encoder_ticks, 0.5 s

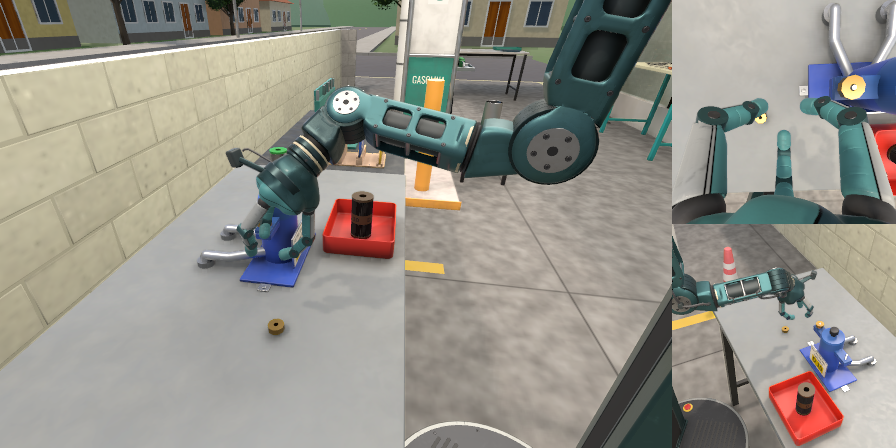R joints -19 1 98 45 -68 96, 442 214 138, 33 19 -92, 3 -98 -19, 45, tips 0 -30 152, 27 15 153, -26 15 152. Torso joints 839. Base. Camera 25 518 461, 57 -65 -49, -75 -66 1
1830,2061,3159,2563,1279,3144,45,0,-30,152,27,15,153,-26,15,152,839,0,0,2048

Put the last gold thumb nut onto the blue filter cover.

1726,2123,2968,2498,1319,3271,45,0,-31,152,26,16,153,-26,15,152,839,0,0,2048
